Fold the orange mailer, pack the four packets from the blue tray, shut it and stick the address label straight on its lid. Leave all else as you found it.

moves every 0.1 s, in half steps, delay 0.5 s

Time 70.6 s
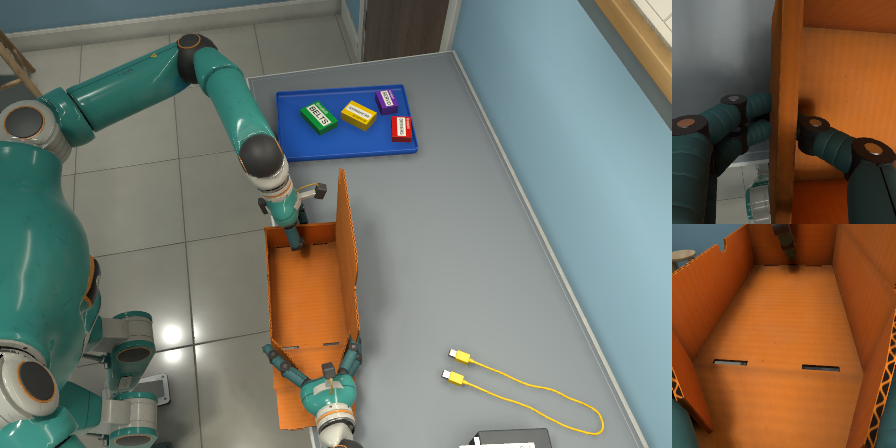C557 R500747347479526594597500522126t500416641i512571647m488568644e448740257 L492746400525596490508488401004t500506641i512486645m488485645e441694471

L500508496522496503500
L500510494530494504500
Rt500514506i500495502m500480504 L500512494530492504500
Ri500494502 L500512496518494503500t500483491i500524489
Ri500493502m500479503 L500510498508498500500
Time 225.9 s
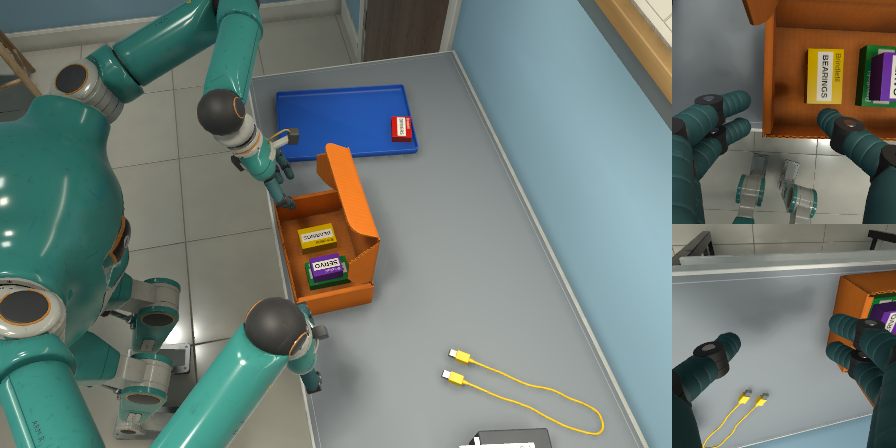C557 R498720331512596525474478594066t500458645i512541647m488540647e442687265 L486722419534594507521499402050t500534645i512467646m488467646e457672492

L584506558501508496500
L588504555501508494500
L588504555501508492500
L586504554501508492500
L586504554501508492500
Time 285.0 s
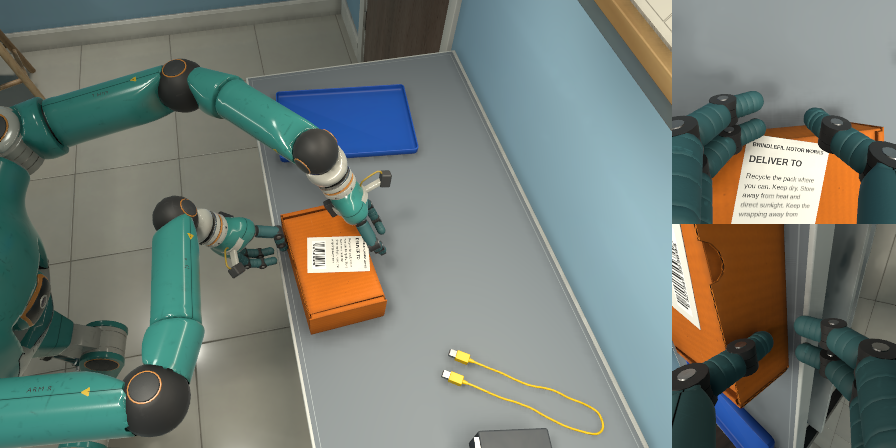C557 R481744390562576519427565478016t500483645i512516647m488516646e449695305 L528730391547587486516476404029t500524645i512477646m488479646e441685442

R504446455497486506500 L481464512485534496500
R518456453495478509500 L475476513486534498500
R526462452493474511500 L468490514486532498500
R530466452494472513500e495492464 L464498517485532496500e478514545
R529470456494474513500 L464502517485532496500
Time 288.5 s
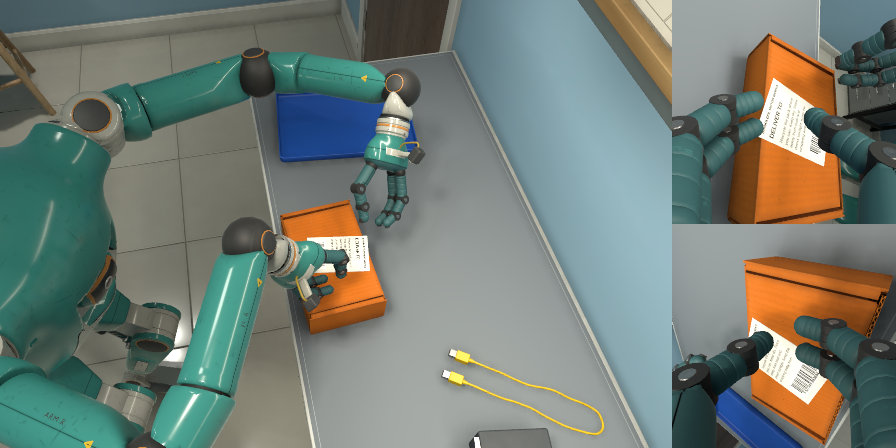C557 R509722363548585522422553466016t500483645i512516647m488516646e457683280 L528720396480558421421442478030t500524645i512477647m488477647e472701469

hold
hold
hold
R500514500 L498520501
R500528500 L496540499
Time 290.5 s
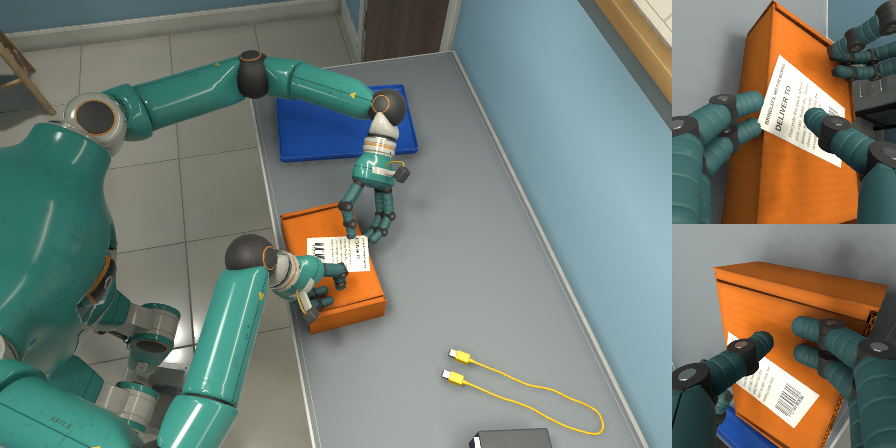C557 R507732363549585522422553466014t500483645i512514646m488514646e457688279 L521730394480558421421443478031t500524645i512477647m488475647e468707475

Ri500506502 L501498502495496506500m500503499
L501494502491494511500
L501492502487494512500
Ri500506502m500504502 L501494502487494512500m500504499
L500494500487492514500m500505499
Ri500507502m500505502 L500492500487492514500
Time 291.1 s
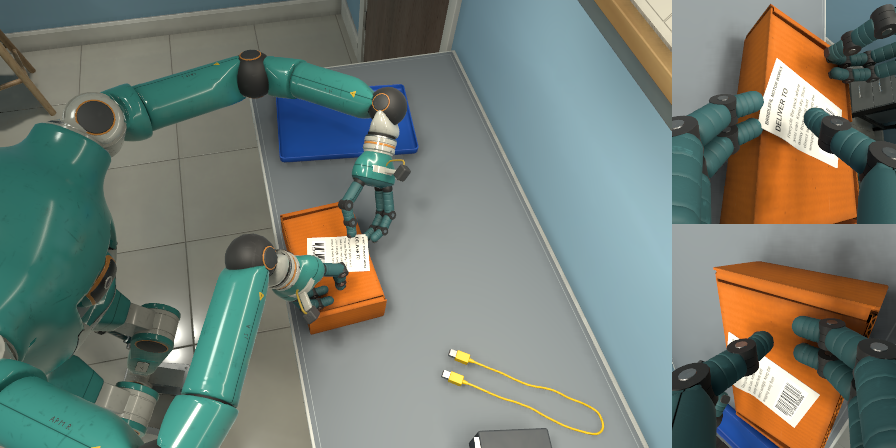C557 R508732363549585522423553466014t500483645i512514646m488515646e457688279 L521730394481557420422442478030t500524645i512477647m488476647e467707475

L499494498487492514500m500508498
Rm500505501 L499494498486492515500
Ri500507502 L499492496482488518500m500510497
L499494498483486520500m500508498
Ri500507502 L500496500487490512500
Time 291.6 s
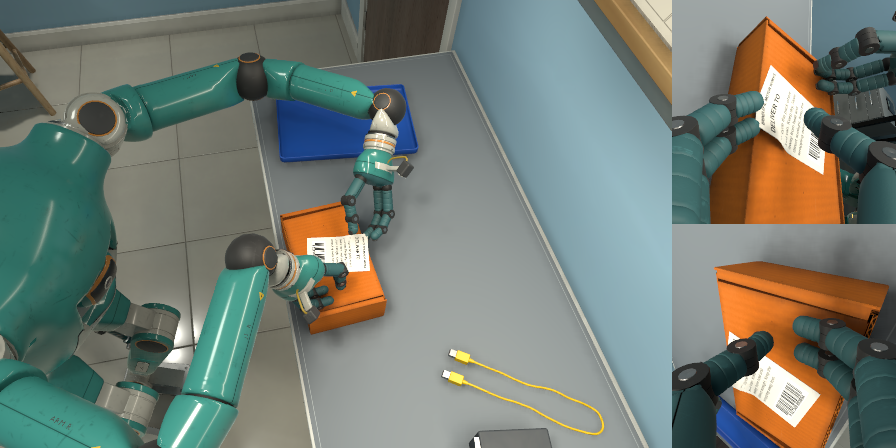C557 R508732363549585522423553466015t500483645i512515646m488515647e457688279 L522728394480545413431431480032t500524645i512477647m488473647e466711476

Lm500507498
Lm500502499
Lm500497501
Ri500508502 Lm500495501
Lm500496501
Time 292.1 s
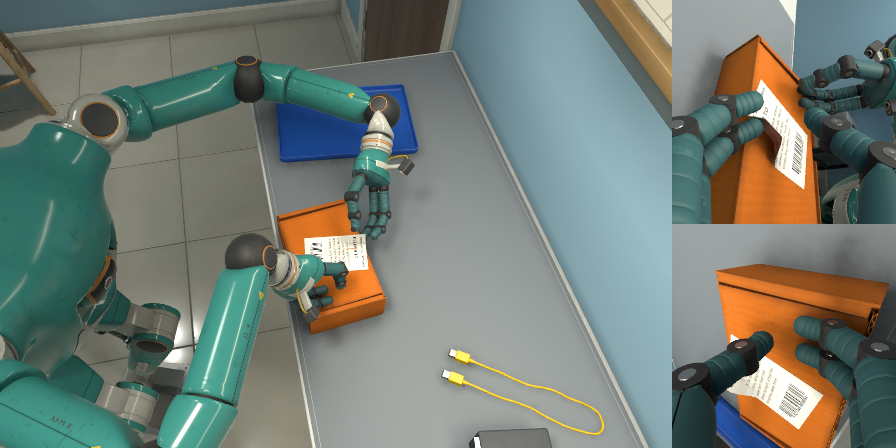C557 R507732363549585522423553466015t500483645i512515646m488516646e457688279 L522726394484530406444419484030t500524645i512477647m488477647e463715479

hold
L501502498
hold
hold
hold
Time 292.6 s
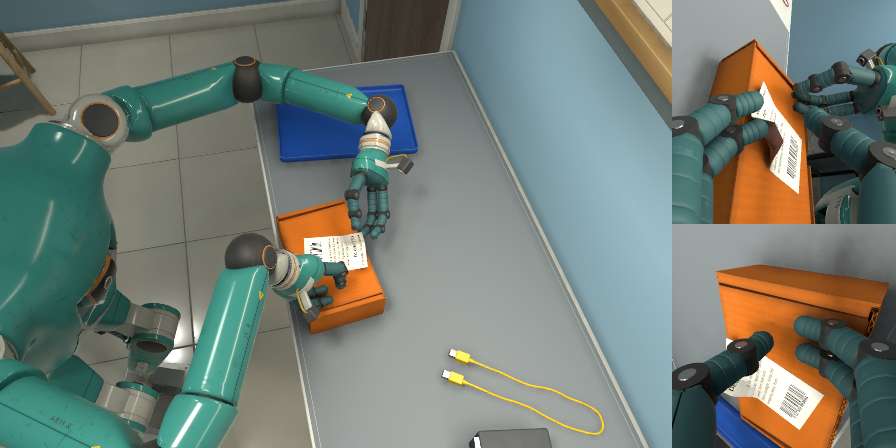C557 R508731363549585522423553466015t500483645i512515646m488516647e457688280 L522725394485529405444418484029t500524645i512477647m488479646e463715479

R501512498 L496504495507512496500t500496500i500505500m500504500
R501514498 L490508488514524490500
L489506484516528483500t500496500i500505500
R502514499 L490504486516524477500t500496500i500504500m500504500
Ri500509503m500505502 L491504490515520473500t500493498i500505498m500505499e516472485
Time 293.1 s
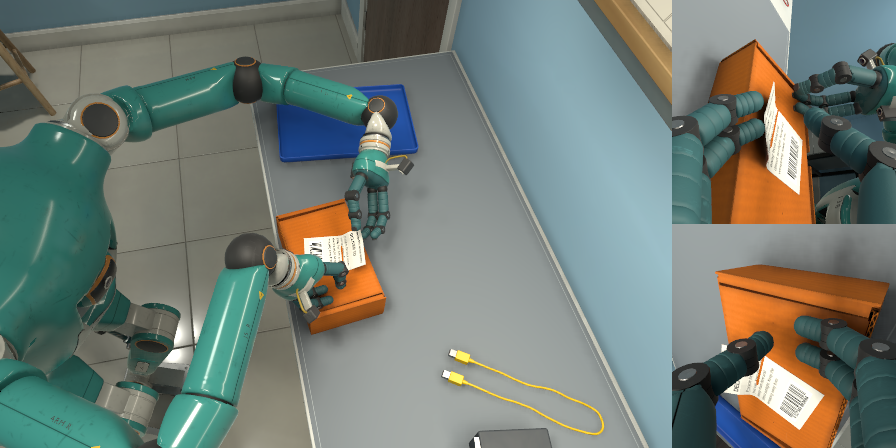C557 R508731363549585522423553466016t500483645i512516646m488516647e457688280 L522726393485529405444418484029t500524645i512477647m488478646e463715479

L491502490515520473500t500498500i500502500m500502500
L489502491514518471500t500492497i500506498m500505498
Ri500510503 L489502491514516469500t500485494i500513496m500512496
Rm500505503 L489502493511510467500t500498500i500502500m500502500
L489502493509508466500t500507503i500495502m500496502
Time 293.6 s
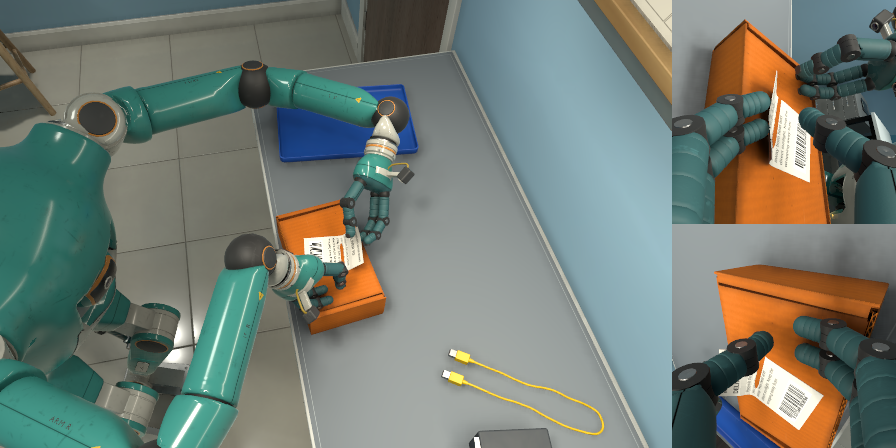C557 R507732363549584522423554466015t500483645i512515646m488515646e457688280 L519727391472543414430430488019t500519645i512483647m488482646e469710472

Rm500506503 L489504493509506466500t500511505m500493503
Ri500510503 L491506492509504466500m500492504
Rm500506502 L496508495506502465500t500502500m500491504
L501508496502502466500m500490505
Ri500511503 L503508497500500479500m500488505
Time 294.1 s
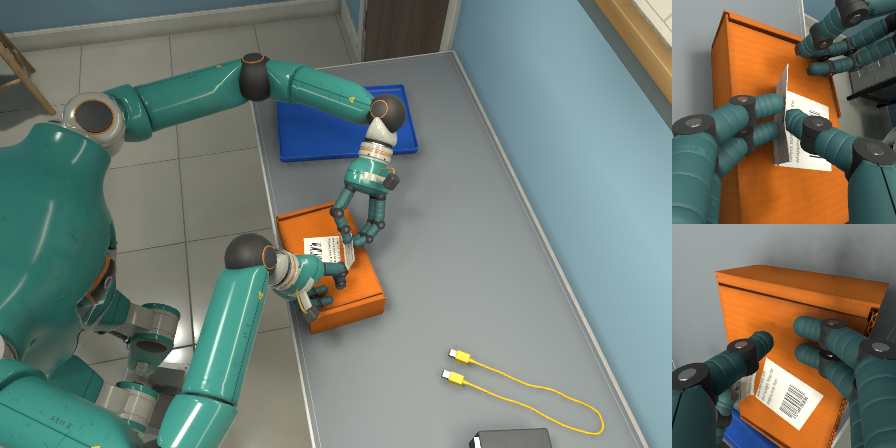C557 R507732363549585522423553466015t500483645i512515646m488516646e457688280 L516728389474560424413452491000t500507641i512492644m488489644e469706472

Lm500499500
Rm500507502 Lm500503498
hold
hold
Lm500501500
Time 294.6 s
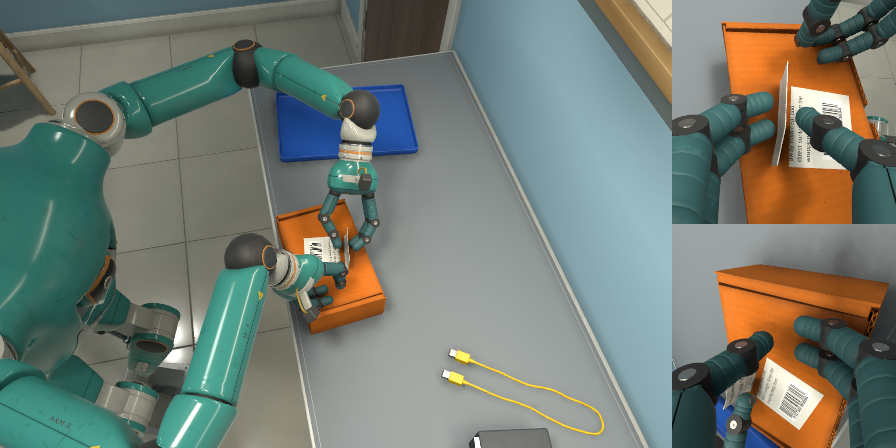C557 R507732363549584522423554466015t500483645i512515646m488515647e457688279 L514729388494570429401485493017t500517645i512484646m488482648e465704479

L502502501
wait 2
Ri500512504
Rm500507502
hold
Lt500496501i500505500m500505500
L502500499
Lt500496500i500505500m500505500
Lt500495500i500505500m500505500
Ri500512503 Lt500494500i500505500m500505500
Li500505500m500505500
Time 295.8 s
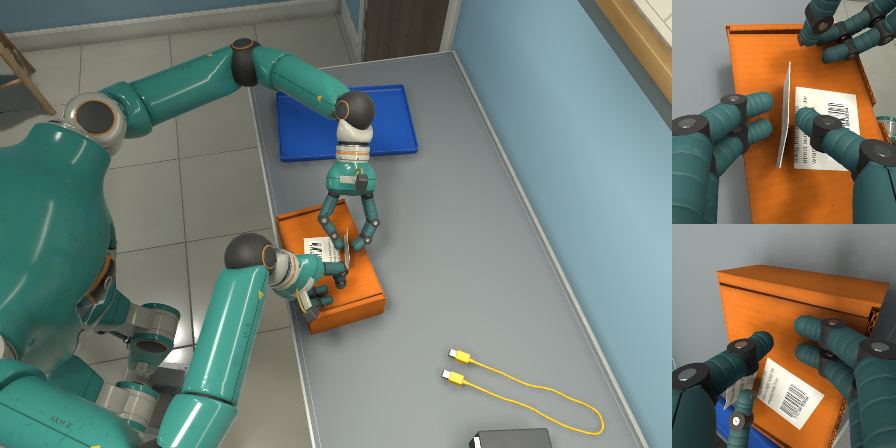C557 R508731363549584522423554466016t500483645i512516647m488516647e457688280 L515729388495570429401486493015t500517645i512485647m488484647e465704480

Lt500495500i500505500m500505500
Lt500491496i500507497m500507497
Rm500507501 Lt500480488i500515492m500515492
Lt500471479i500523486m500523486
Lt500471480i500524486
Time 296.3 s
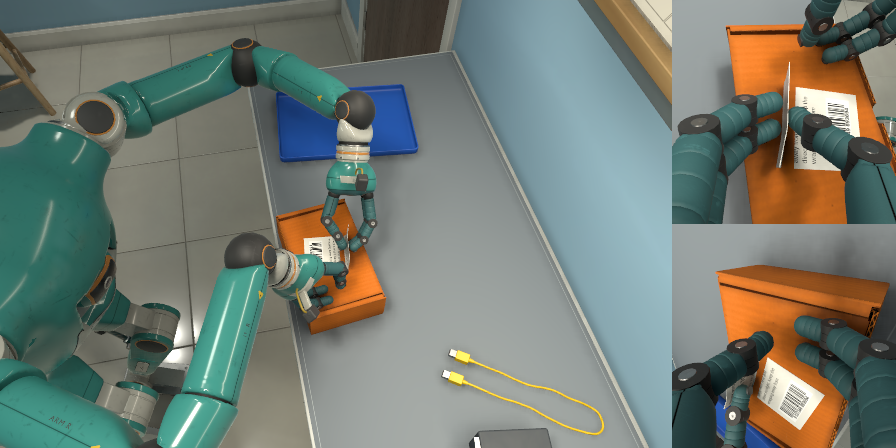C557 R508731363549584522423554466016t500483645i512516647m488516647e458688280 L515729388495570429401486493000t500509646i512492647m488492647e465704479

Lt500471480i500524486m500523487
hold
Rm500506502
L502496501
L501490502
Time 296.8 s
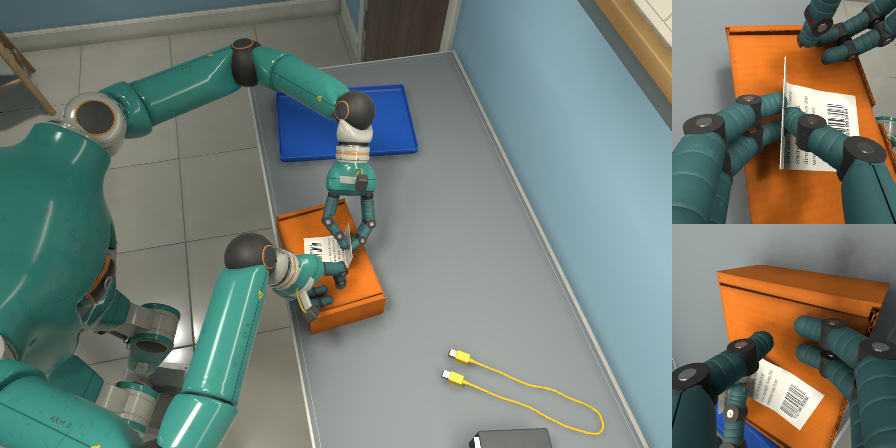C557 R508731363549584522423554466016t500483645i512516647m488517646e458688280 L515729388495570429401486493000t500506644i512494646m488495646e465704479

L496482501
Ri500513503 L494478502
L490476501
L488476501
L485472500501500502500
L482470501499500504500
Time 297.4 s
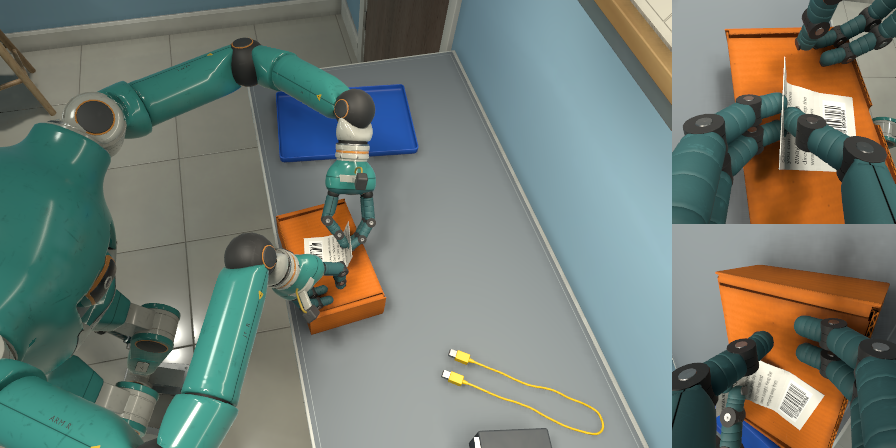C557 R508731363549584522423554466016t500483645i512516647m488517646e458688280 L514727388495570429401486493000t500506644i512494646m488496646e465703480

Rm500506503 L482464501498500509500
Ri500513504 L481468499500502515500
L484466496499502519500
L487462498497500524500
Rm500506502 L494462500496500530500e513484481
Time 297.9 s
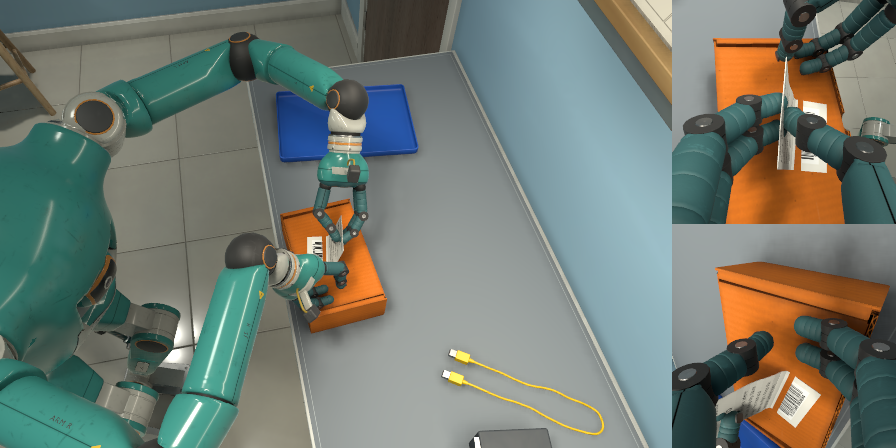C557 R508732364549584522423554466016t500483645i512516646m488516646e458688280 L510720388494570429401485493000t500506644i512494646m488495646e464700481

L502464499498502536500
L504472499498502528500
L502488499500500513500
hold
Ri500514503
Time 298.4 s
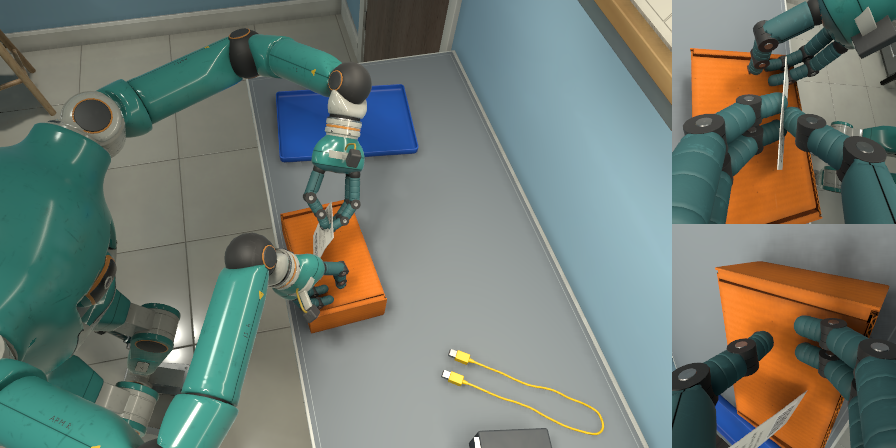C557 R508731364549584522423554466016t500483645i512516647m488516647e458688280 L506710388481566427407465493000t500506644i512494646m488495646e466696478

hold
R499510498 L506508500498496507500
R499502496 L513518502497488518500
R497492497501500498500 L520528503499484525500
R489486499503500491500m500505501 L518530503498484528500
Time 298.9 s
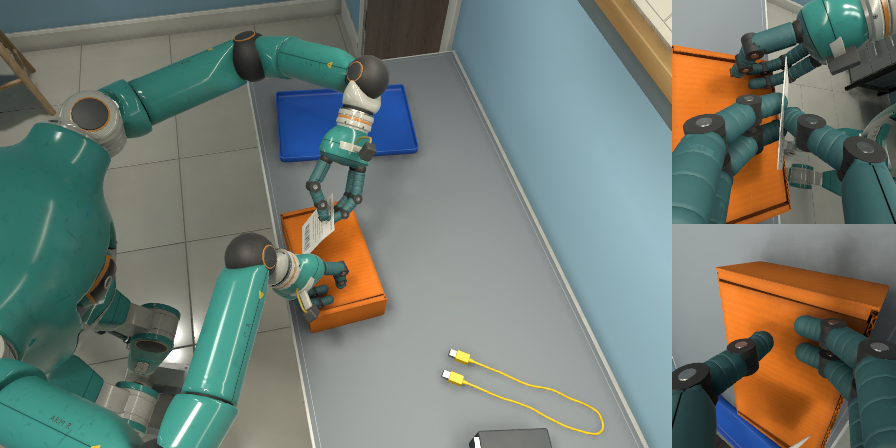C557 R508731364549584522423554466015t500483645i512516647m488516647e457688280 L506706388472563427412453494000t500506644i512494646m488495646e468695474

R481482499507500481500i500508502m500499499 L517530501497484526500
R475478501512500476500i500502500m500496498 L517530501495484526500
R480482502510500478500i500491498m500495498 L517530501495484526500t500472481i500525485
R490494501i500489497 L515532502493484527500
Ri500490498 L511524503494488523500
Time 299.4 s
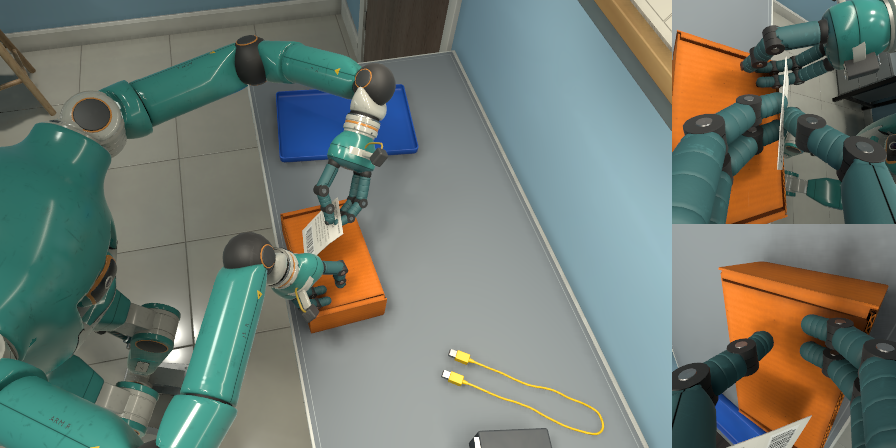C557 R507730363551583523424556466023t500483645i512525649m488521649e457687278 L509711388470557423422439486000t500506644i512494646m488495646e468699474

L506512500
Ri500497499 L502502499
hold
hold
hold
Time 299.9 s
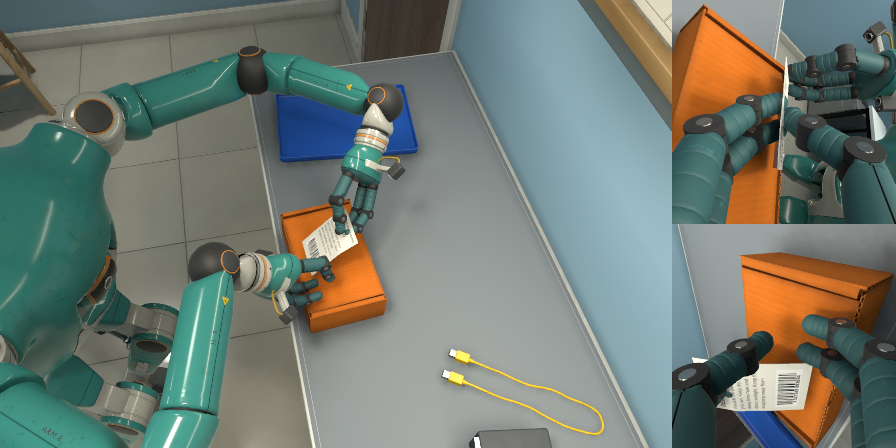C557 R503726364562573528433568470018t500483645i512519647m488517647e455688274 L513719388469545416441422479000t500506644i512494646m488495646e468705474

hold
R498498501 L498500499
hold
hold
hold
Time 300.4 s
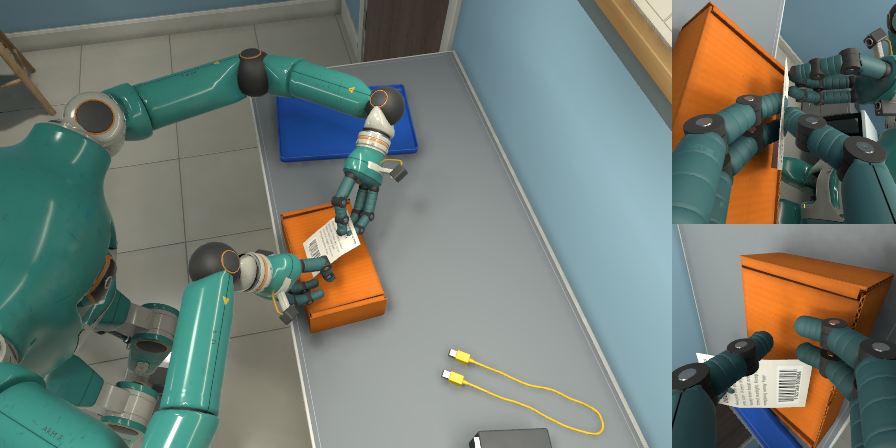C557 R503726364562573528433568470016t500483645i512516646m488516647e455688274 L513719388469545416442421479000t500506644i512494646m488495646e468706474

L492500500
L483500499
L487502500501502498500
R499500502 L498506501501500496500
R494500523499502502500 L507514502503500491500
R490498545499504504500 L512520505506500484500
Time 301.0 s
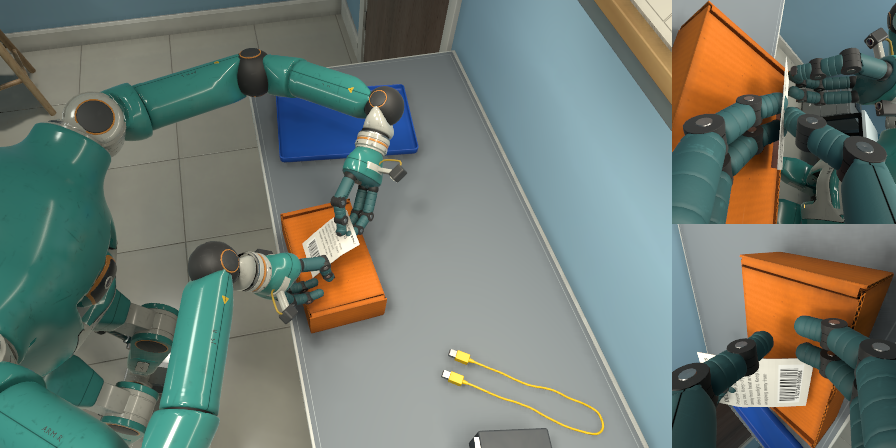C557 R503726364562573528433568470016t500483645i512516646m488516647e455688274 L513719388469545416442421479000t500506644i512494646m488495646e468706474

R487500554497506505500 L514522504504500480500
R487504554497506505500 L511526503506500479500
R489508553499504504500 L509526502507500481500
R491512548499502502500 L505524503506500484500
R494518529 L502516501501500489500
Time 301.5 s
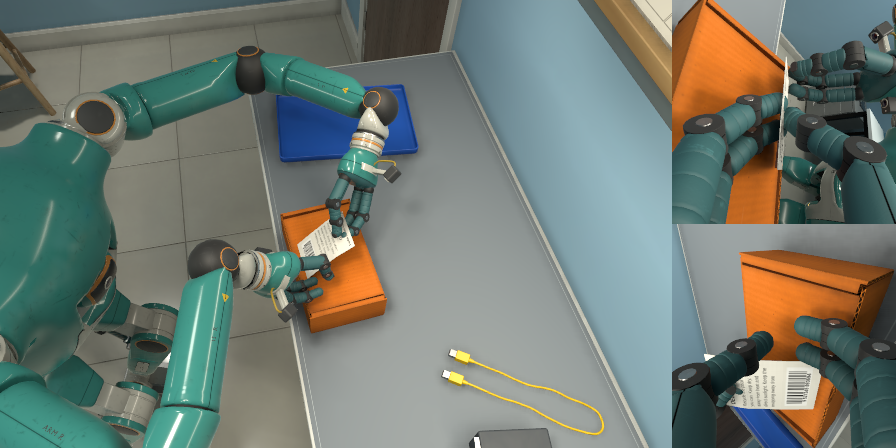C557 R502726367562574527432567471016t500483645i512516646m488516647e457687279 L512721388471548417437425478000t500506644i512494646m488495646e467706476

R497522511
R500522500
R502520499
R500512500
hold
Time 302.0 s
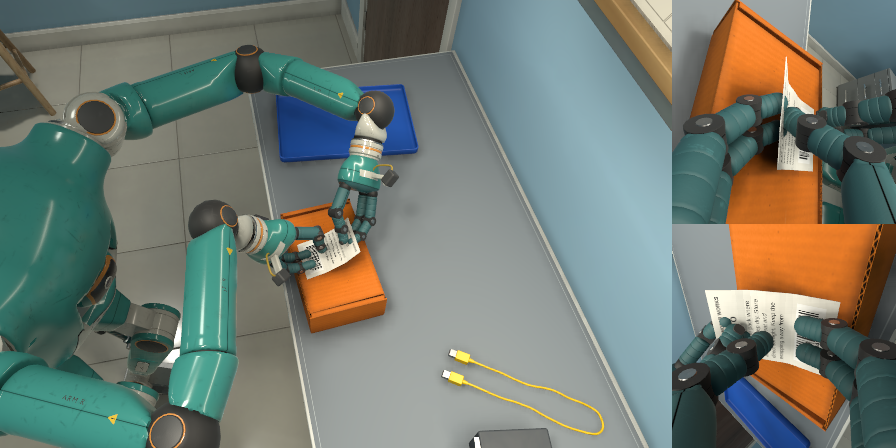C557 R499728381560577523429564472016t500483645i512516646m488516647e463687293 L514728389480557420426438475000t500506644i512494646m488495646e466706478

Ri500503501m500503501
Rm500504501
Ri500505502m500505502 Lt500479487i500520489m500518490
Lt500492496i500507497m500506497
Ri500505502m500506502 Lt500501500i500499500m500499500
